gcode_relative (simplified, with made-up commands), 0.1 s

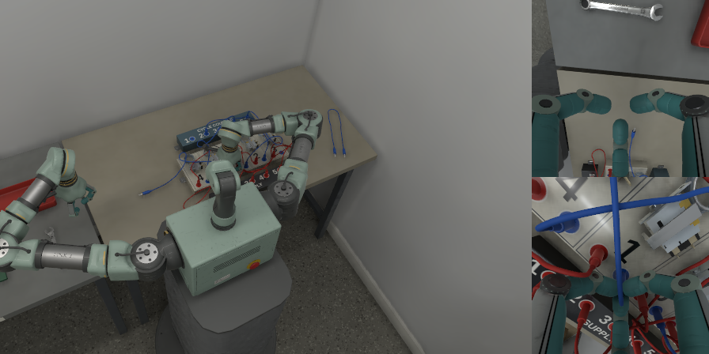R 391 -222 52, 1 1 -100, 34 -94 0, 3, tips 0 -9 130, 9 6 130, -8 5 130. L 392 329 187, 0 0 -100, 81 58 0, 24, tips 0 20 133, 17 -10 132, -17 -10 133. Base. Camera -520 328 1540, 45 -37 -81, -50 -86 11

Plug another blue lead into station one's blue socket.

T1 G91 G1 X-0.3 Y0.5 Z4.0 A0.0 B-0.2 C0.0 S0.0
T1 M100 (thumb) 0.0 -6.0 1.9
T1 M100 (index) 6.0 3.5 3.0
T1 M100 (middle) -6.5 4.0 2.9
T2 G91 G1 X0.4 Y-0.1 Z-0.1 A0.0 B0.0 C0.0 S24.0
